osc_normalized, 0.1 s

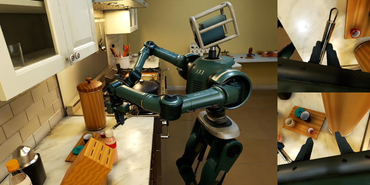R 575 -112 1095, 69 18 -70, 26 -97 1, 57. L 549 53 1051, -5 -14 -99, 80 -60 5, 16. Base. Camera 549 923 1565, -11 -92 -38, -99 15 -6

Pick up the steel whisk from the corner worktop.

[0.000, 0.000, 0.000, 0.000, 0.000, 0.000, -0.03, -0.008, 0.043, 0.140, 0.040, -0.068, -0.027, 0.84, 0.000, 0.000, 0.000]
